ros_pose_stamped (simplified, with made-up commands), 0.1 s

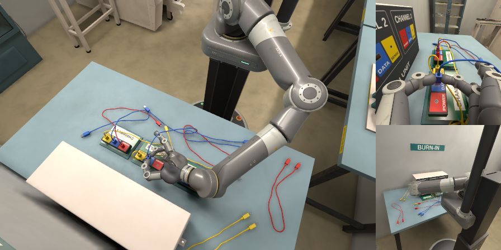R 593 -113 79, -5 -94 -35, -100 5 1, 9, tips 0 -17 157, 30 94 177, 0 15 160, -30 94 176. Base. Camera 778 136 839, -44 -20 -87, -43 90 1
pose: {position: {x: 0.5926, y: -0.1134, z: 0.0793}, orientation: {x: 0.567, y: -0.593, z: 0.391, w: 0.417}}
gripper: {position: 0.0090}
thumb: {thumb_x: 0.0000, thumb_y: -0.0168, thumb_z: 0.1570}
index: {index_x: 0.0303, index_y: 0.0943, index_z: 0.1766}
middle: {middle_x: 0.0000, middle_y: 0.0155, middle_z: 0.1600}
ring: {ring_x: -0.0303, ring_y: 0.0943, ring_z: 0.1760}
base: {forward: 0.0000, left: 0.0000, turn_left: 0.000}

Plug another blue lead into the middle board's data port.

pose: {position: {x: 0.5848, y: -0.0966, z: 0.0877}, orientation: {x: 0.567, y: -0.593, z: 0.391, w: 0.418}}
gripper: {position: 0.0000}
thumb: {thumb_x: 0.0000, thumb_y: -0.0038, thumb_z: 0.1500}
index: {index_x: 0.0303, index_y: 0.0893, index_z: 0.1781}
middle: {middle_x: 0.0000, middle_y: -0.0070, middle_z: 0.1465}
ring: {ring_x: -0.0303, ring_y: 0.0894, ring_z: 0.1785}
